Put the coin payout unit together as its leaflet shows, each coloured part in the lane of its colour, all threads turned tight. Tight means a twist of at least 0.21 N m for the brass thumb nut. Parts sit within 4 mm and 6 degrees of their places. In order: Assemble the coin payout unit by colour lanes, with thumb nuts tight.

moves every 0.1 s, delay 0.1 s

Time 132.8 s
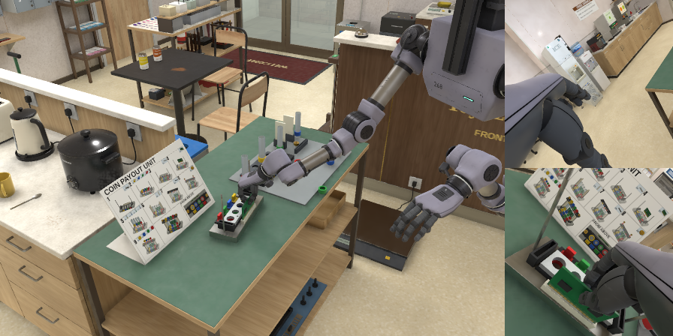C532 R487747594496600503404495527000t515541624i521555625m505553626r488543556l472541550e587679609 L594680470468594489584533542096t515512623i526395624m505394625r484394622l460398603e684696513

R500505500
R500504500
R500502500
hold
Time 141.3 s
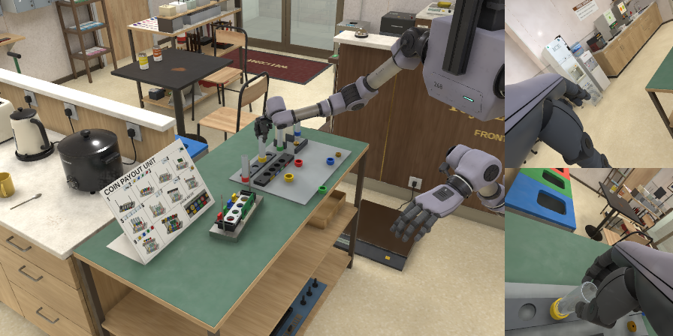C532 R502737699500600500456500590025t515527624i522568625m505567625r489540565l473538558e595677671 L594680470468594489584533542096t515512623i526395624m505394625r484394622l460398603e684696513

R500480500i499487497m500488496r500500497l500500498
R500465500l500500498
R500453499r500500497l500500498
R498447494500499500500
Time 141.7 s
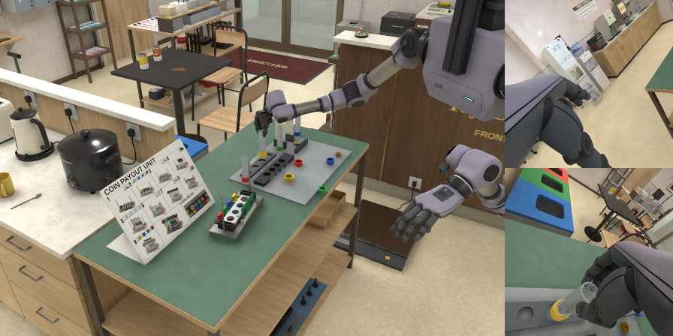C532 R502727699500600500456500590024t515528624i522567625m505567625r489540561l473538555e596675675 L594680470468594489584533542096t515512623i526395624m505394625r484394622l460398603e684696513

R496446487500497499500r500501497l500501498
R494449477499494499500
R492455467499492499500
R491462458500490500500t503523492r500501499l500501499
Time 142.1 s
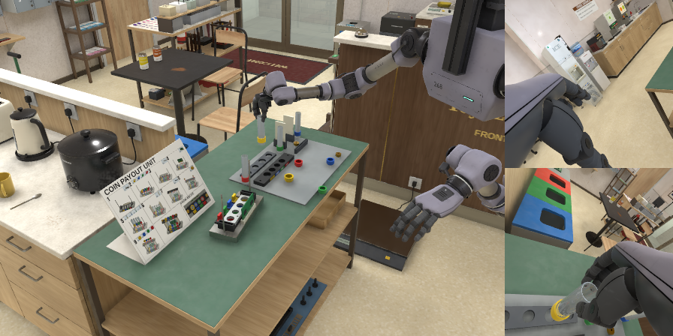C532 R501708694500600500452500588024t515528624i522566625m505567625r488541557l473539553e595669682 L594680470468594489584533542096t515512623i526395624m505394625r484394622l460398603e684696513

R489471451500488500500
R488476448500487500500
R488479447499487499500r500501499l500501499
R488481447500488499500
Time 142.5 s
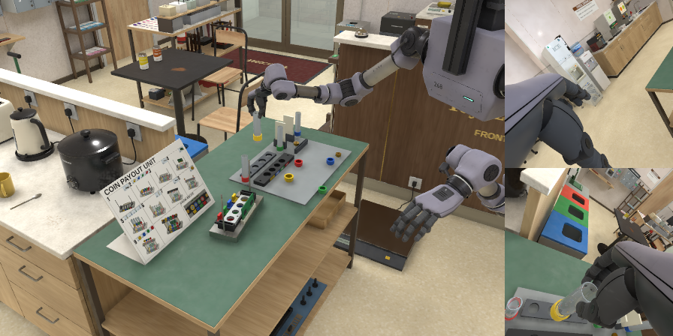C532 R496694673500600500437500578024t515528624i522567625m505567625r488542556l472540552e589672672 L594680470468594489584533542096t515512623i526395624m505394625r484394622l460398603e684696513

R488481447500488500500
R488482446500487500500
R488482447500487500500
R487481446500487500500
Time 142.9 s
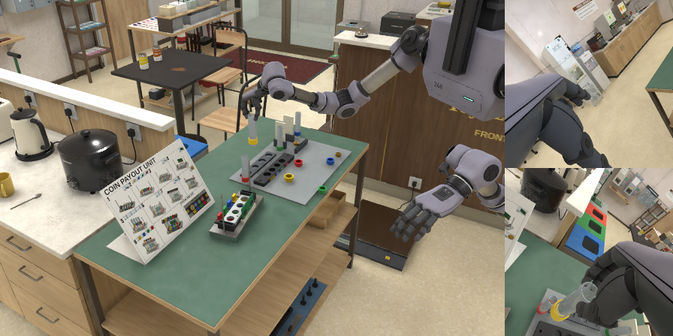C532 R492687654500600500426500567024t515528624i522567625m505567625r488543556l472540551e582676653 L594680470468594489584533542096t515512623i526395624m505394625r484394622l460398603e684696513

R487481446499487500500
R488486447499487500500
R488494445500487500500
R489510451500488500500
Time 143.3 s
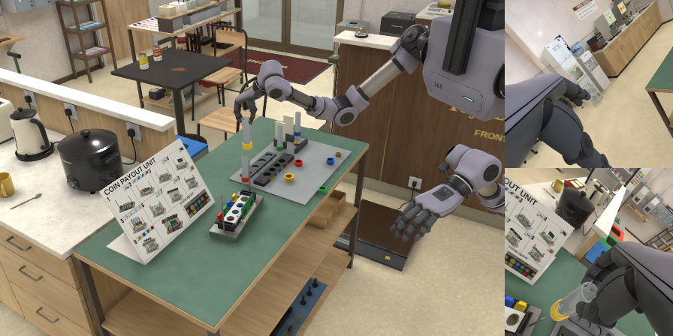C532 R486680629500600500413500550024t515528624i522567625m505567625r488543556l472540551e576673633 L593680470468594489584533542096t515512623i526395624m505394625r484394622l460398603e684696513

R491528460500490500500
R495544476500494500500
R498554487499497501500
R500557497499499501500
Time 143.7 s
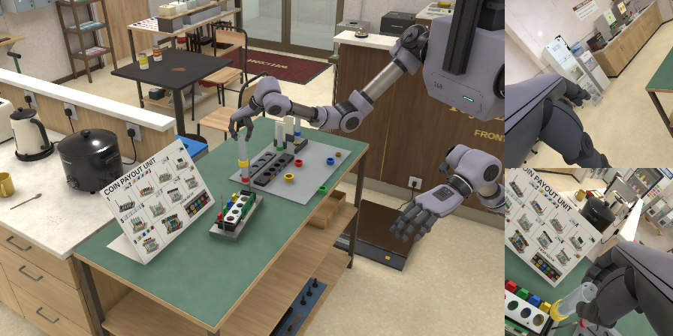C532 R483692614501600501408501539024t515528624i522567625m505567625r488543556l472540551e578674621 L594680470468594489584533542096t515512623i526395624m505394625r484394622l460398603e684696513

R501558500
R501554501
R501547501
R500535502t504522493
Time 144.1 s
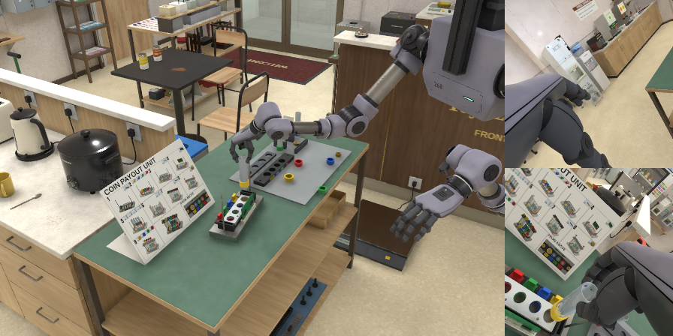C532 R483714613501600500408501538024t515528624i522567625m505567625r488543556l472540551e584679621 L594680470468594489584533542096t515512623i526395624m505394625r484394622l460398603e684696513

R500524502
R500512501
hold
R500501500
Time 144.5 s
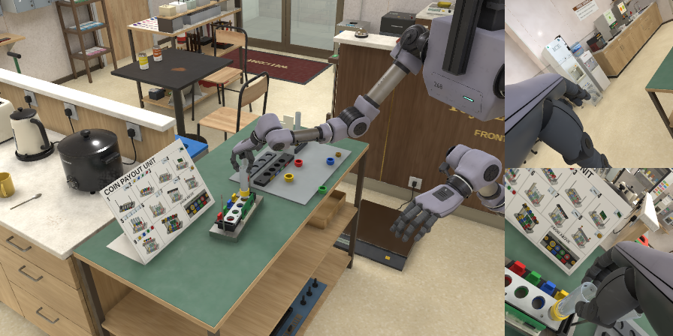C532 R483723614500600500408500538024t516528624i522567625m505567625r488543556l472540551e585680622 L594680470468594489584533542096t515512623i526395624m505394625r484394622l460398603e684696513

hold
hold
R500501500
R500503501500500501500
R500505501500501501500
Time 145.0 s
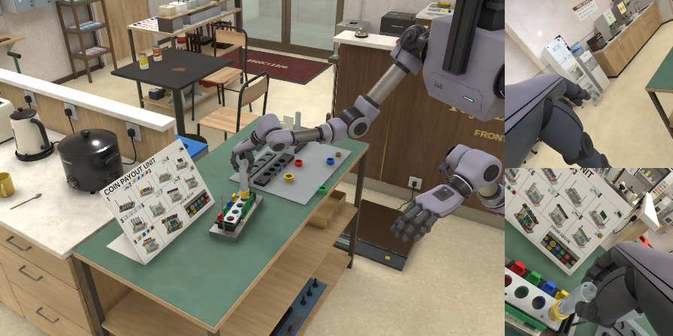C532 R483723614500600500408500539024t516528624i522567625m505567625r488543556l472540551e585680622 L594680470468594489584533542096t515512623i526395624m505394625r484394622l460398603e684696513

R501506501499501501500
R501505500
R501504501500500501500
R500503501
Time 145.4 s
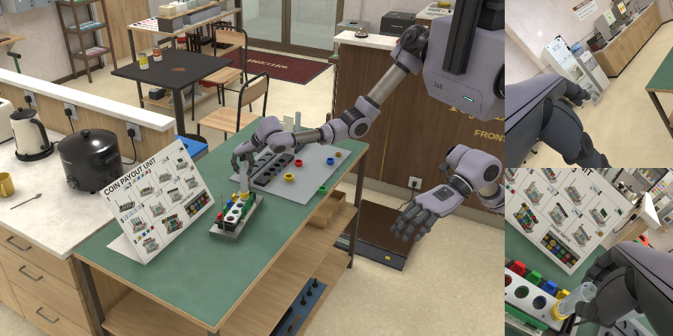C532 R483725614499600499408499539024t516528624i522567625m505567625r488543556l472540551e586681622 L594680470468594489584533542096t515512623i526395624m505394625r484394622l460398603e684696513

R500502500
R499502500
hold
R500502500t502522493
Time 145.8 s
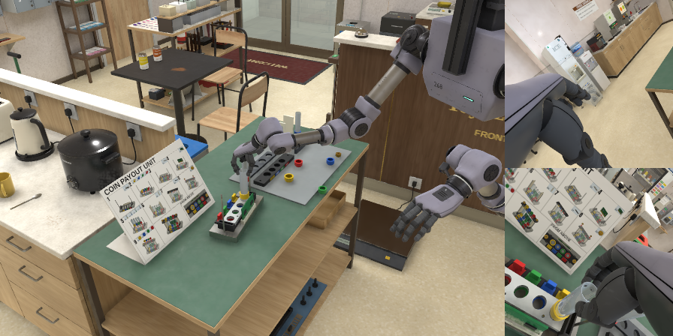C532 R483727614498600499408499539024t516528624i522567625m505567625r488543556l472540551e587681622 L594680470468594489584533542096t515512623i526395624m505394625r484394622l460398603e684696513

R500503500
R500505500
R500504500
R500504500
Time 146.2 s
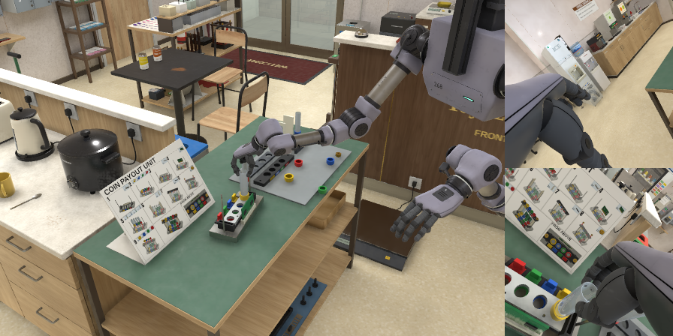C532 R483728614498600499408499539024t515528624i522567625m505567625r488543556l472540551e587681622 L594680470468594489584533542096t515512623i526395624m505394625r484394622l460398603e684696513

R500505500
R500504500
hold
hold
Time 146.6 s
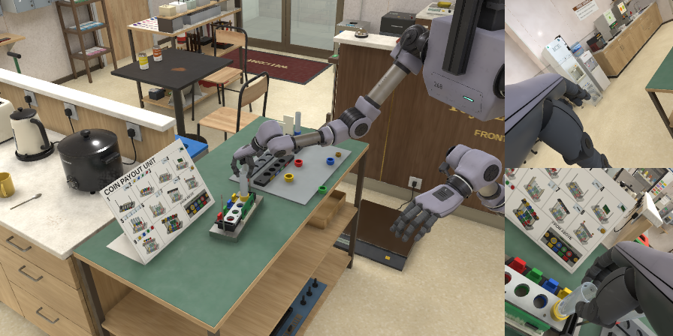C532 R483729614498600499408498539024t515527624i522567625m505567625r488543556l472540551e587681622 L594680470468594489584533542096t515512623i526395624m505394625r484394622l460398603e684696513

Rt501512497i500494498m500495498
Rt501500500i500500501m500499500
Rt500499500i500501500m500501500
hold
Rt500500499i500501500m500501500
Ri500501500m500501500
Rt500495500i500505500m500505500
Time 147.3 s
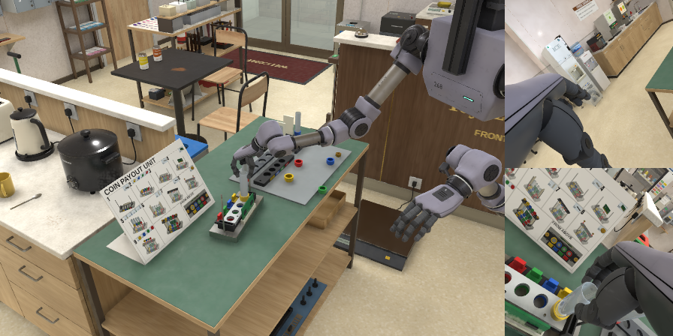C532 R483730614498600499408499539028t516525624i522569626m505568625r488543556l472540551e587681622 L594680470468594489584533542096t515512623i526395624m505394625r484394622l460398603e684696513

Rt500492501i501507500m500508500r500498505l500499504
Rt500494501i500505500m500506500r500497506l501497505
Rm500502500r500498508l501498506
Rl500499504
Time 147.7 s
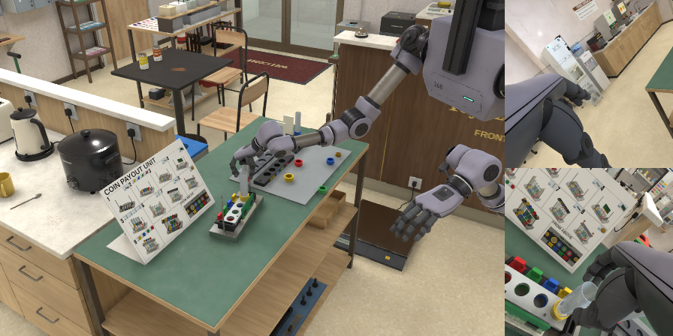C532 R483730614498600499408499539041t515519624i523575626m505575625r489541560l473539554e587681622 L594680470468594489584533542096t515512623i526395624m505394625r484394622l460398603e684696513

Rr500500504l500500503
hold
Rl500500501
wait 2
R500494500
R501485500
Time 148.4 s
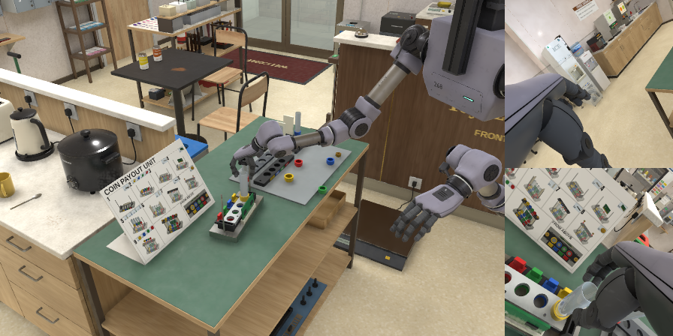C532 R483730614498600499408499539042t515518624i523575626m505575625r489540566l473538559e587681622 L594680470468594489584533542096t515512623i526395624m505394625r484394622l460398603e684696513

R500475503500501500500
R499468508500502500500
R497466516500504500500
R496471526500507499500
